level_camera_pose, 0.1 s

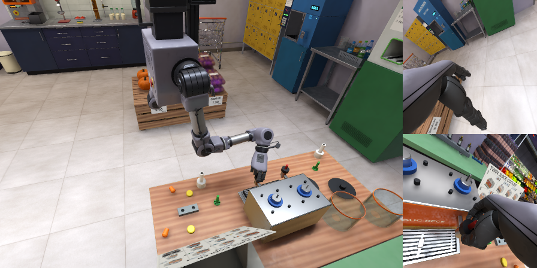R 329 837 669, 0 100 0, -20 0 -98, 33, tips 14 23 124, 23 71 125, 5 70 125, -12 43 56, -28 40 51. L 74 745 1313, 0 100 0, -65 0 -76, 96, tips 15 12 123, 26 -105 124, 5 -106 125, -16 -106 122, -40 -102 103. Base. Camera 1038, 2 64 77, 100 -3 0
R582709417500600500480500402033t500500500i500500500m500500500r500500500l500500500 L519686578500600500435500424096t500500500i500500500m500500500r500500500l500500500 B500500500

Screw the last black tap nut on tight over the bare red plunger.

R582709417500600499478499402018t501514497i499494499m500492497 L518686578500600500435500424096
